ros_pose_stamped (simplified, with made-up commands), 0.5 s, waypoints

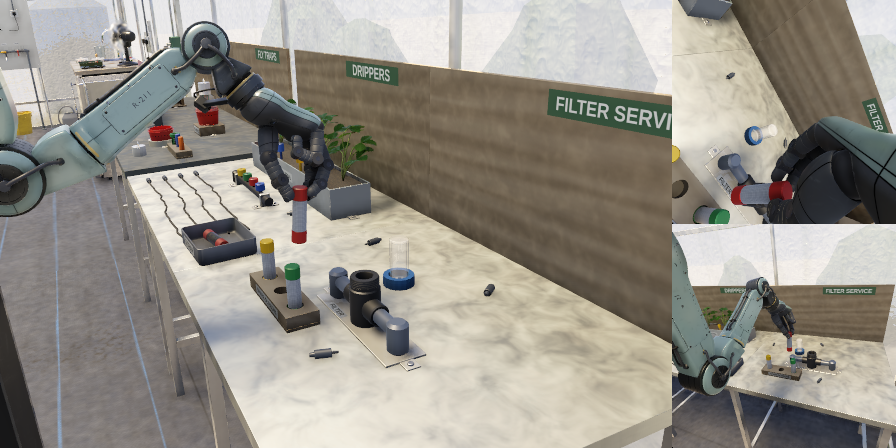R 473 239 220, 24 -34 -91, 69 72 -9, 18, tips 19 36 148, 31 74 150, 8 73 150, -14 52 67. Base. Camera 811 -627 500, -29 89 -35, 96 29 -5
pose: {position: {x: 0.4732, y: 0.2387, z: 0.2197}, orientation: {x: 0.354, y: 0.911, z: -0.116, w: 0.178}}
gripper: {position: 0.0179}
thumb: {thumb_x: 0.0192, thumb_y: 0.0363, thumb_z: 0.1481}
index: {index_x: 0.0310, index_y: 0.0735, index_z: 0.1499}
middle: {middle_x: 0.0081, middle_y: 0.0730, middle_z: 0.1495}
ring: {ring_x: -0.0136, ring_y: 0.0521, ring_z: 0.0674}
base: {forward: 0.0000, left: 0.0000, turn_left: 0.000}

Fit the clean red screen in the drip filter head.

pose: {position: {x: 0.5706, y: 0.2147, z: 0.2088}, orientation: {x: 0.200, y: 0.958, z: -0.051, w: 0.198}}
gripper: {position: 0.0032}
thumb: {thumb_x: 0.0210, thumb_y: 0.0477, thumb_z: 0.1452}
index: {index_x: 0.0300, index_y: 0.0676, index_z: 0.1480}
middle: {middle_x: 0.0077, middle_y: 0.0683, middle_z: 0.1477}
ring: {ring_x: -0.0136, ring_y: 0.0522, ring_z: 0.0674}
base: {forward: -0.0001, left: 0.0000, turn_left: 0.000}
